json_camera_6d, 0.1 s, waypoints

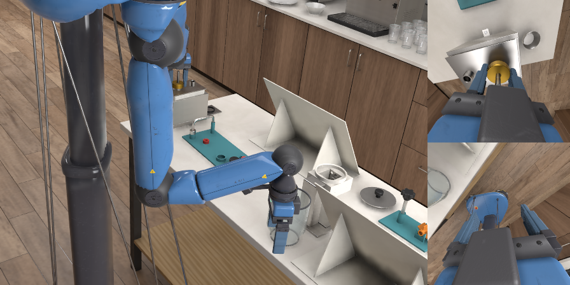R 158 236 1382, -6 87 49, 2 50 -87, 94. L -148 -244 2237, -6 87 49, -98 4 -20, 47. Base. Camera 1067, 6 -87 -49
{"right": {"position": [0.158, 0.236, 1.382], "rotation": [0.998, 0.041, 0.051, 0.024, 0.495, -0.868], "gripper": 0.094}, "left": {"position": [-0.148, -0.244, 2.237], "rotation": [0.195, 0.496, -0.846, -0.979, 0.041, -0.201], "gripper": 0.047}, "base": [0.000, 0.000, 0.000]}

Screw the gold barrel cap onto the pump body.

{"right": {"position": [0.159, 0.236, 1.383], "rotation": [0.998, 0.044, 0.052, 0.023, 0.493, -0.869], "gripper": 0.094}, "left": {"position": [-0.148, -0.244, 2.237], "rotation": [0.198, 0.495, -0.846, -0.978, 0.042, -0.204], "gripper": 0.060}, "base": [0.001, 0.000, -0.001]}
